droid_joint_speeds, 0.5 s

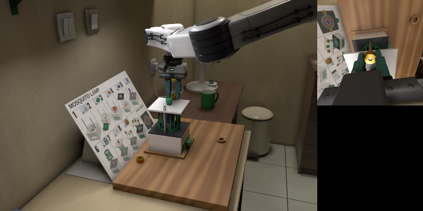R joints -13 73 93 86 -73 -86 35, 744 -281 976, 0 0 -100, -95 32 0, 25. Torso joints 546. Base. Camera 857 764 1359, -5 -93 -37, -100 6 -3

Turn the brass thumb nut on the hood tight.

[0.01, 0.11, 0.13, -0.01, -0.12, 0.13, 2.22, 0.85, 0.001, 0.000, 0.000, 0.000]
